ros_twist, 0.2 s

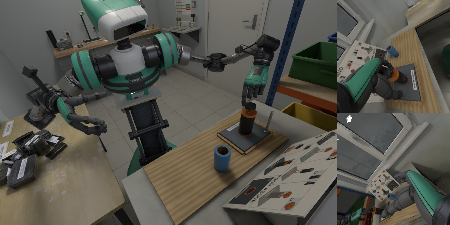R 469 -149 343, 17 98 -11, 95 -19 -24, 96, tips 15 -12 123, 21 106 124, 4 106 125, -13 107 122, -28 104 102. L 469 405 184, -1 -1 -100, -53 85 0, 47, tips 15 -6 125, 16 -92 125, 6 -43 74, -10 -40 66, -21 -39 60. Camera 909 -77 591, -77 22 -60, 36 92 -13

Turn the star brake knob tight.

right_twist: {linear: {x: 0.000, y: 0.000, z: 0.000}, angular: {x: 0.00, y: 0.00, z: 0.00}}
right_gripper: {position: 0.096}
right_thumb: {thumb_x: 0.000, thumb_y: 0.000, thumb_z: 0.000}
right_index: {index_x: 0.000, index_y: 0.000, index_z: 0.000}
right_middle: {middle_x: 0.000, middle_y: 0.000, middle_z: 0.000}
right_ring: {ring_x: 0.000, ring_y: 0.000, ring_z: 0.000}
right_little: {little_x: 0.000, little_y: 0.000, little_z: 0.000}
left_twist: {linear: {x: 0.008, y: 0.098, z: -0.001}, angular: {x: 0.00, y: 0.00, z: 0.00}}
left_gripper: {position: 0.044}
left_thumb: {thumb_x: 0.000, thumb_y: 0.000, thumb_z: 0.000}
left_index: {index_x: -0.004, index_y: 0.009, index_z: -0.002}
left_middle: {middle_x: 0.000, middle_y: 0.000, middle_z: 0.000}
left_ring: {ring_x: 0.000, ring_y: 0.000, ring_z: 0.000}
left_little: {little_x: 0.000, little_y: 0.000, little_z: 0.000}
